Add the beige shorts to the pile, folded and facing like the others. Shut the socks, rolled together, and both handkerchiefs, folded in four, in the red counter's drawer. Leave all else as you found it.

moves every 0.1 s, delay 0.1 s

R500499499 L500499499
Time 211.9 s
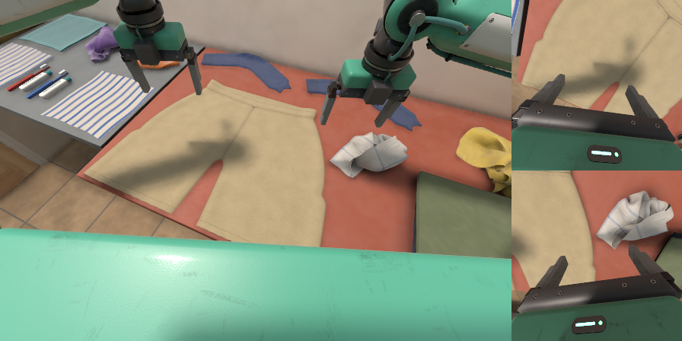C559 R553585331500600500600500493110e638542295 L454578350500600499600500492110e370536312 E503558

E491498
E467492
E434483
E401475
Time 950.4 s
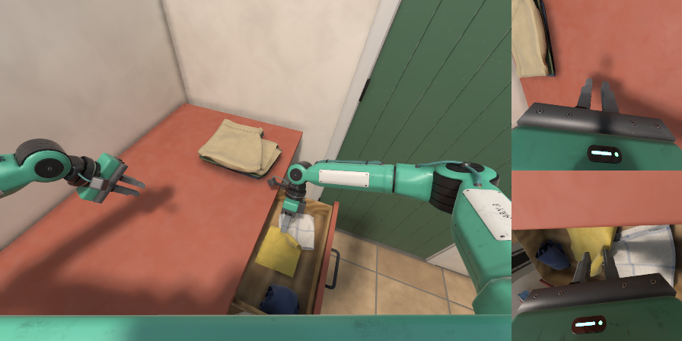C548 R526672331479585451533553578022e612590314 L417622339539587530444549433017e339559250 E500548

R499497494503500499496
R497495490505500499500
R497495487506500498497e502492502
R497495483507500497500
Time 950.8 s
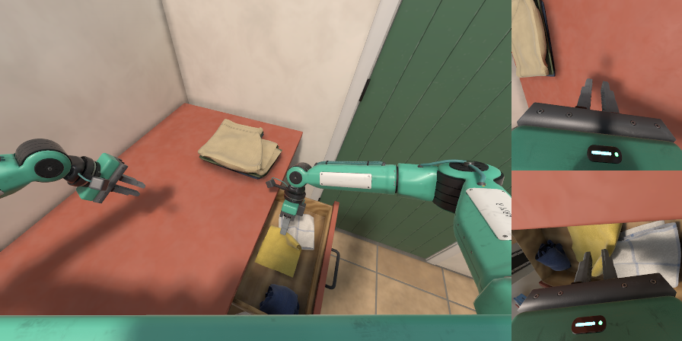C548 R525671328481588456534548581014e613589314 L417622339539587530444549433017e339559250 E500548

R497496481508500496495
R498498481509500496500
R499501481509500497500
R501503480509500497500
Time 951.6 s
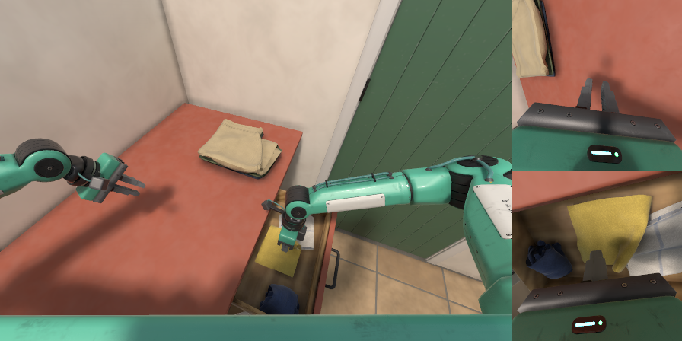C548 R525672313491598480538522590000e616585313 L418622339539587530444549433017e339559251 E500548

R513508497506500497500e502498499
R511507500505500498500
R509505501504499499500
R507502502
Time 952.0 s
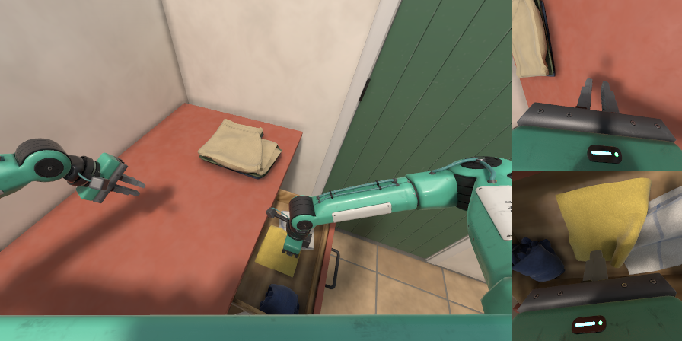C548 R529676312495599488539513591000e617584312 L417622339539587530444549433017e339559251 E500548

R505500503501500499500
R504499506
R505500508502500499500
R507500510503500499500
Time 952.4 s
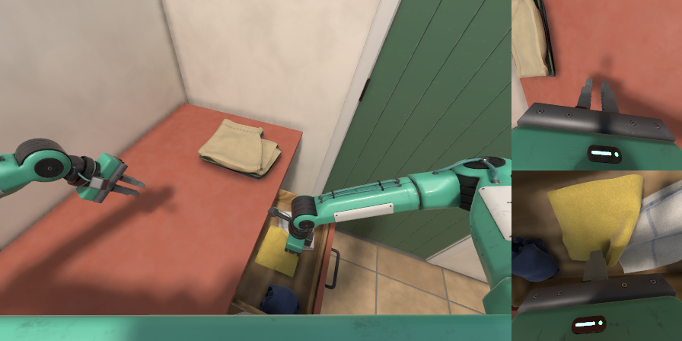C548 R531676314496599490539511592000e618584312 L417622339539587530444549433017e339559251 E500548

R508500511503500499500
R509501512503500499500
R509502512503500499500
R509504512503500499500
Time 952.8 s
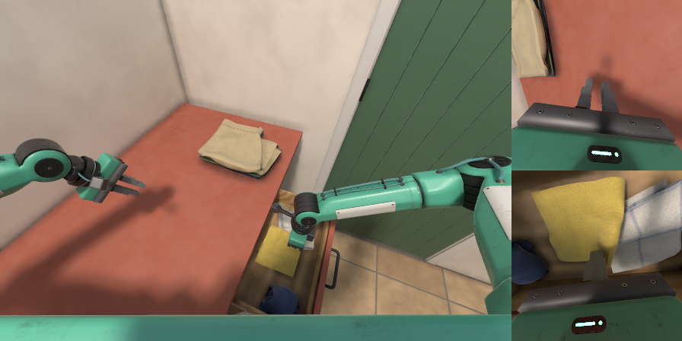C548 R535677319498600494539506592000e620583311 L417622339539587530444549433017e339559251 E500548

R508505511503500499500
R507507507503500499500
R505507505
R503506503502500499500
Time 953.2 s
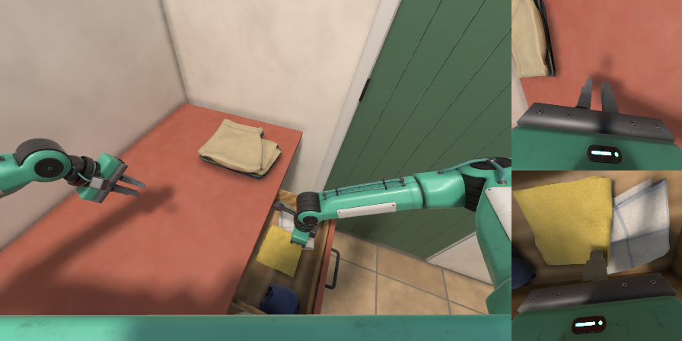C548 R538680323499600498539502592000e621583310 L417622339539587530444549433017e339559251 E500548

R502504502502500499500
hold
R501500500
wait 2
R501495499
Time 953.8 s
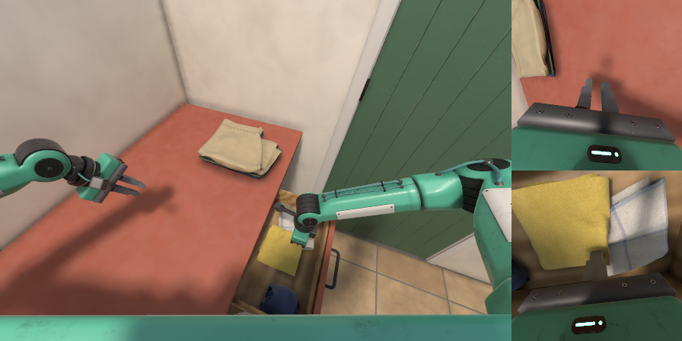C548 R538681325500600500539500592000e620584310 L417622339539587530444549433017e339559251 E500548

R501490499
R500484500
R500479499500500501510e503488501
R500474498498500501507e505484501
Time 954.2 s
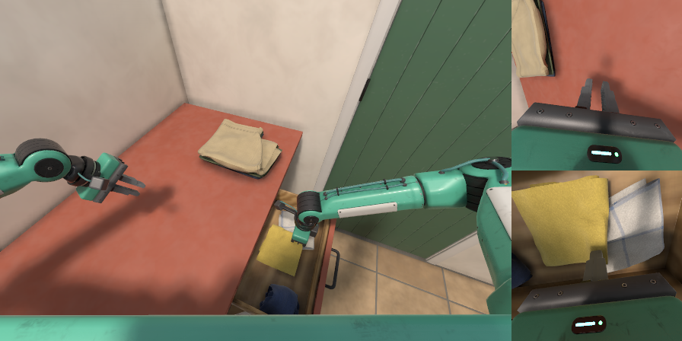C548 R538678325500600500539500592000e621582310 L417622339539587530444549433017e339559251 E500548

R500470498496500502500e506482500
R500469498494500502506
R499469498494500502509
R499473498495500502500
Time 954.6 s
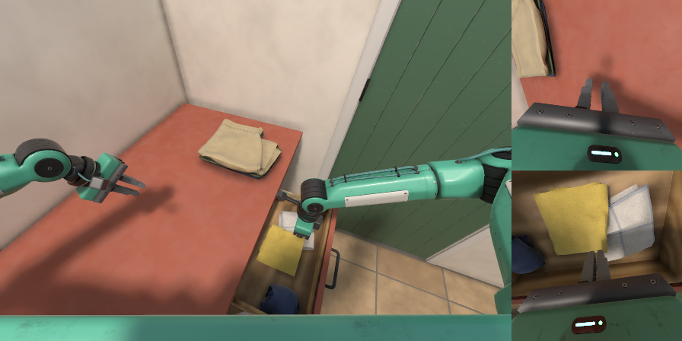C548 R538666324498600495539506592009e624575310 L417622339539587530444549433017e339559251 E500548

R499477498496500502500
R499483498497500502500
R500488498497500501500
R500493499
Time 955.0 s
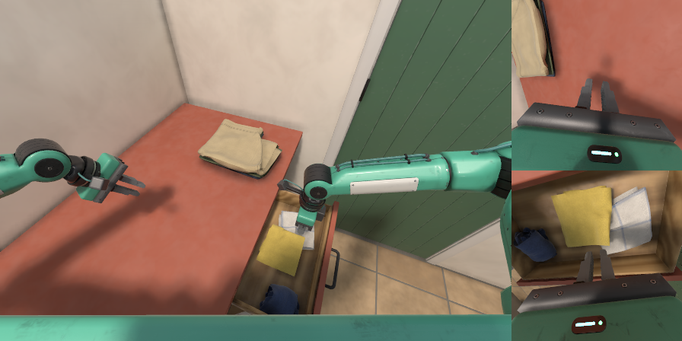C548 R537656324495599489538512592013e626571309 L417622339539587530444549433017e339559251 E500548

R500497500500500500503
hold
R501500499
hold
hold
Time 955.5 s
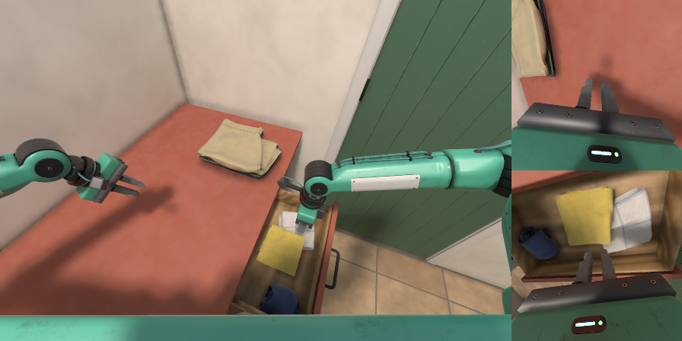C548 R537654324495599487538514591016e626570309 L417622339539587530444549433017e339559251 E500548

hold
R502498498500499501500
R504496497501496501500
R505494496502494501500
R507493495503492501500
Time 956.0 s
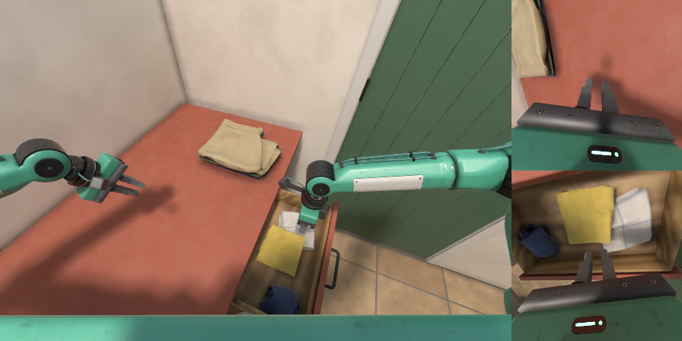C548 R538653323494599488535513593016e627570308 L417622339539587530444549433017e339559250 E500548

R508492494504490501500
R510491494505488502500
R510491493504487502500
R510491492504487502503e512491490
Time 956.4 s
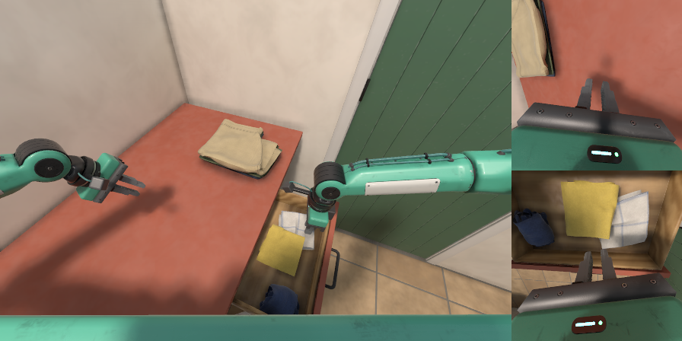C548 R542650321494600493519508598016e631567305 L417622339539587530444549433017e339559250 E500548

R510492492504488502500e511491490
R510493492505488502500
R511494492505487502500
R511495492504487502500
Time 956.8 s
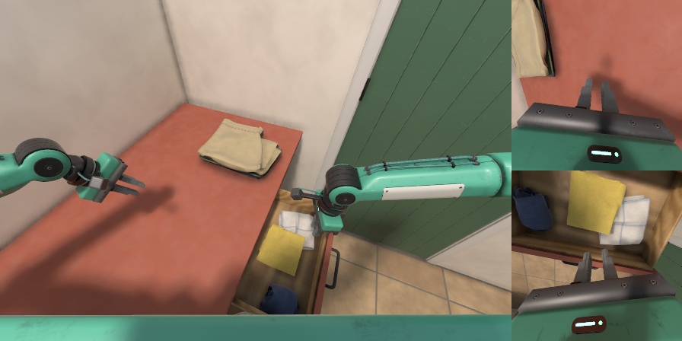C548 R546646318492600499500501600019e636564300 L417621339539587530444549433017e339559251 E500548

R511496492504488502500
R511497491504488501500
R511498491505487501500
R511499491505487502503
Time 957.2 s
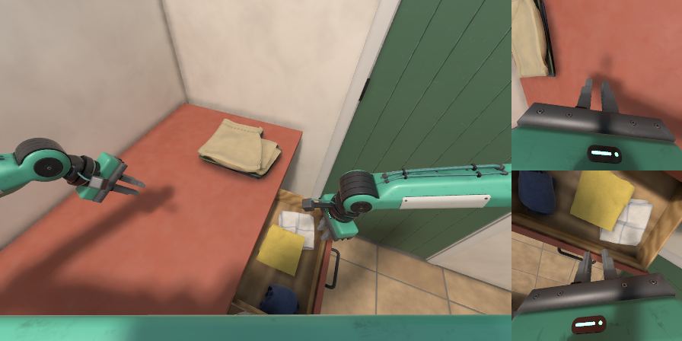C548 R550645314489599503481495598019e642563293 L417621339539587530444549433017e339559251 E500548

R511500491504487502500
R512501490504488502500
R512501489504488502500
R513502489505487502500
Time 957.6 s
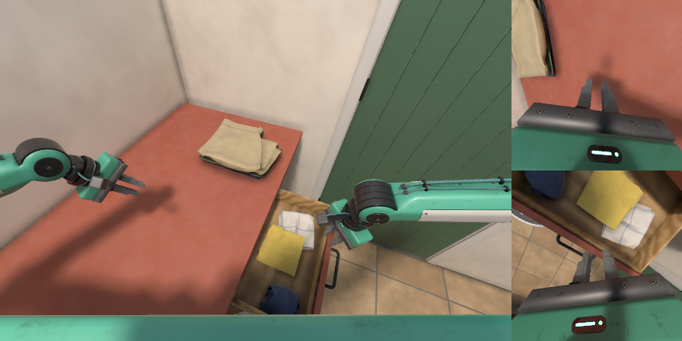C548 R555645311485599507463488592022e648562285 L417621339539587530444549433017e339559251 E500548

R513502489505487502500
R514502489504488502503
R513503489504488502500
R512504489505487502500e511497475
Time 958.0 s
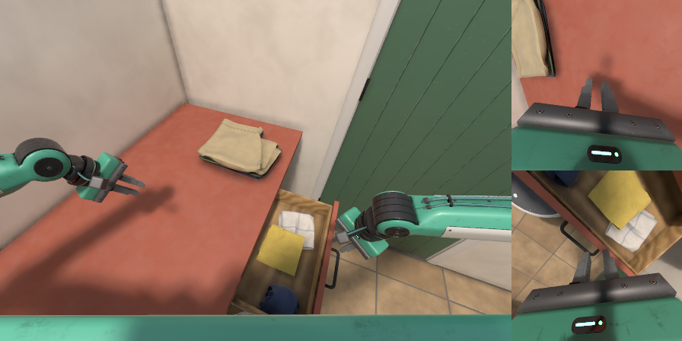C548 R560646306481598511447480583025e654563274 L417621339539587530444549433017e339559251 E500548

R512504489505487502500
R511503489504487502500
R510504489504488501500
R510505489504488501500
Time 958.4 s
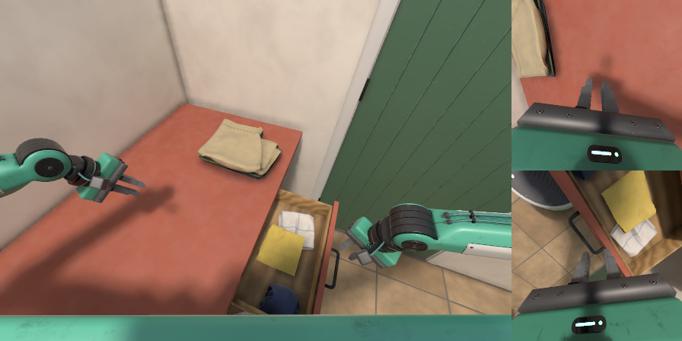C548 R565648302476596513433474569025e658562262 L417622339539587530444549433017e339559251 E500548

R508506491505487502500
R507507491505487502500
R506509491504488502500
R505511492504488502500
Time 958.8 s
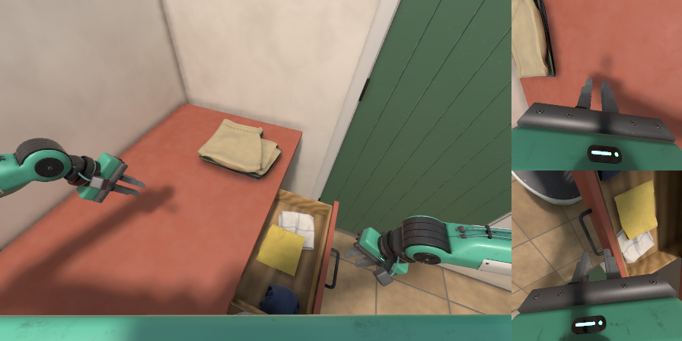C548 R568652298471594515422467553025e660562252 L417622339539587530444549433017e338559251 E500548

R504512493504489502500
R503511494503491501500
R502508496502494501500
R500505497502495501500
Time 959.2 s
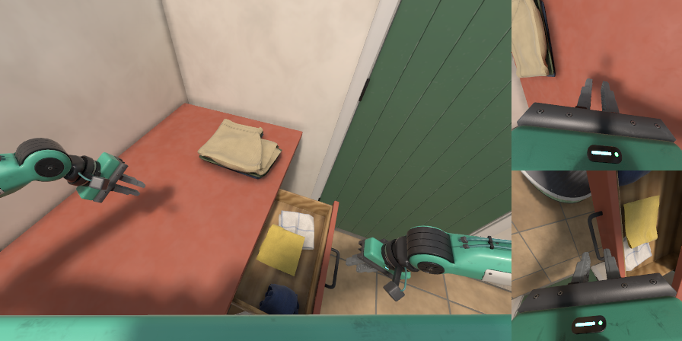C548 R570657296466593515416463539025e661563248 L417622339539587530444549433017e338559251 E500548

R500503497
hold
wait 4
R499499500
hold
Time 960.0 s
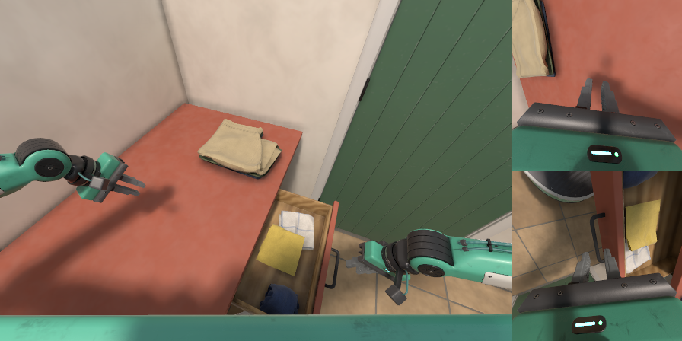C548 R570658295465593515415462536025e661563248 L417622339539587530444549433017e338559251 E500548

hold
hold
R499503499
R498507500
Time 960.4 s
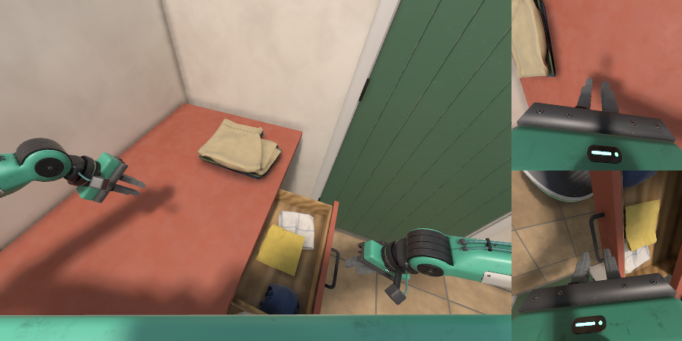C548 R569658295465593515415462536025e661563248 L417622339539587530444549433017e338559251 E500548

R497511500500500501500
R497515501501500502500
R495519501501500502500
R494521501501500502500
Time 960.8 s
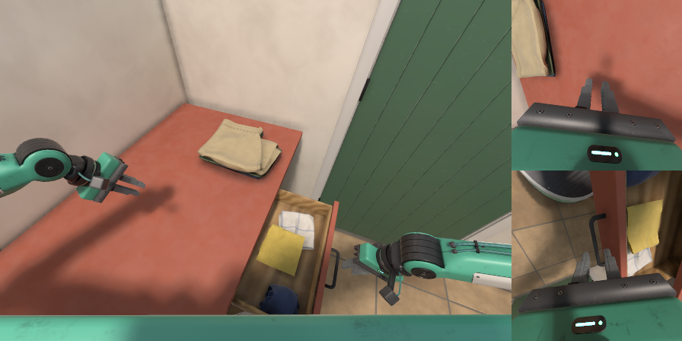C548 R568664296463592515415460536025e660565252 L417622339539587530444549433017e339559251 E500548

R493522502501500502500
R492522503501500502500
R492519503
R493515502
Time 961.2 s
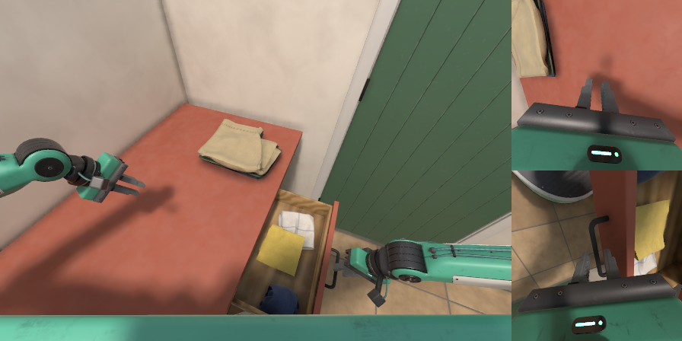C548 R565673297461591516417458535025e658570260 L417622339539587530444549433017e338559251 E500548

R495511501
R496507501
R498503500
hold
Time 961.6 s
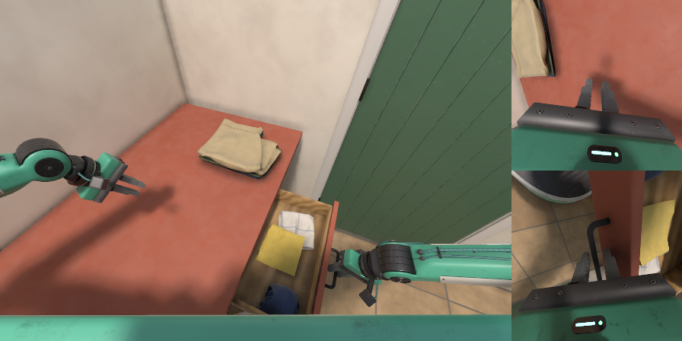C548 R562678298461590516417457535025e656574265 L417622339539587530444549433017e338559251 E500548

hold
R501500499500500500475
hold
hold
hold
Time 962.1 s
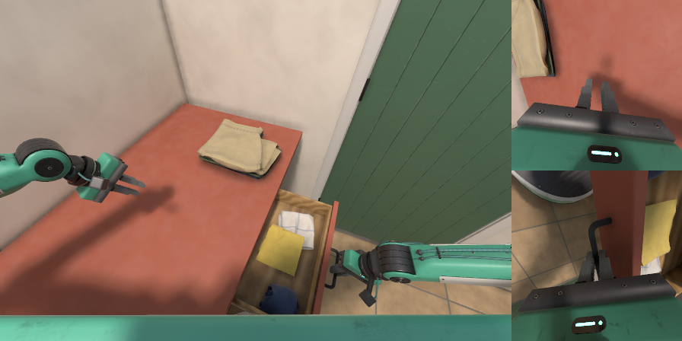C548 R563678298461591516417458535009e656574265 L417622339539587530444549433017e338559251 E500548

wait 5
R497499500
R495499501
R492499503
R490499503
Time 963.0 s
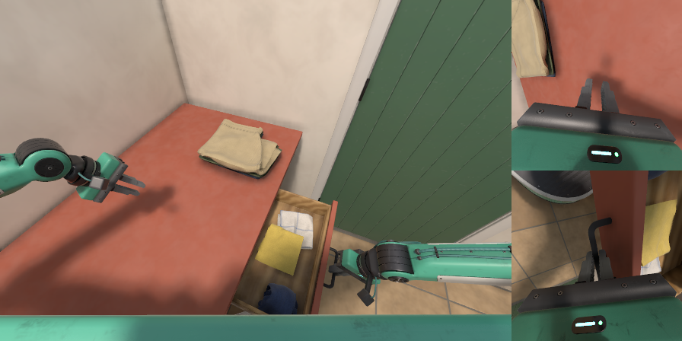C548 R561678299461591516416458535010e655574266 L417622339539587530444549433017e338559251 E500548

R487499505
R485499505
R482499507
R481499507
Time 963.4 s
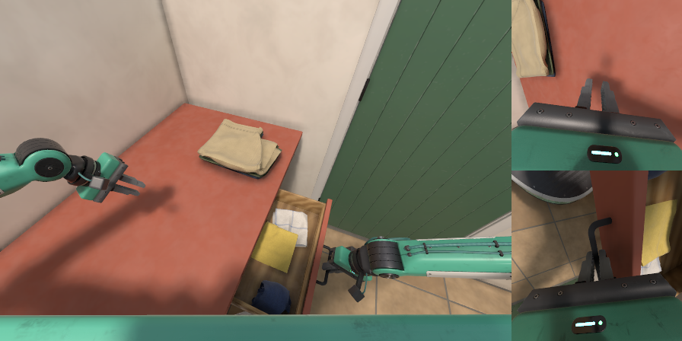C548 R556678301461591516416458535010e653577271 L417622339539587530444549433017e338559251 E500548

R479499508
R479499508
R480499508
R480499507
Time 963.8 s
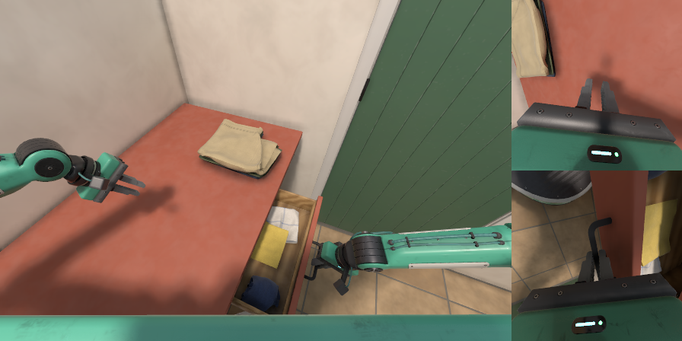C548 R548678305461591516416458535010e649581279 L417622339539587530444549433017e338559251 E500548

R480499507
R480499507
R480499507
R479499507
